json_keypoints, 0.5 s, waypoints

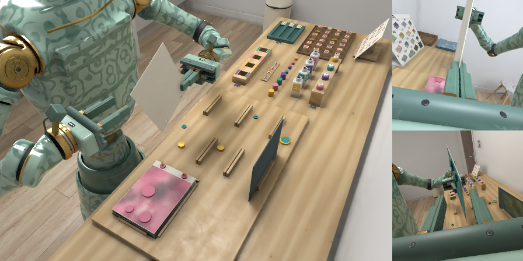R 378 -204 371, 17 99 0, 99 -17 -1, 40. L 394 26 290, 0 -100 0, -100 0 1, 1. Base. Camera 820 -576 813, -39 61 -69, 86 52 -3
{"right": {"points": [357.5, -322.4, 371.6, 348.5, -199.1, 371.7, 407.3, -209.3, 371.3]}, "left": {"points": [394.2, 145.5, 290.7, 383.5, 25.6, 290.4, 404.0, 25.5, 290.2]}, "base": [0.0, 0.0, 0.000]}

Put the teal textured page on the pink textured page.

{"right": {"points": [394.1, -282.2, 374.7, 384.5, -162.2, 373.7, 404.5, -162.2, 373.6]}, "left": {"points": [396.2, 146.1, 290.0, 385.7, 26.1, 289.9, 406.0, 26.1, 289.6]}, "base": [-0.1, 0.0, 0.000]}
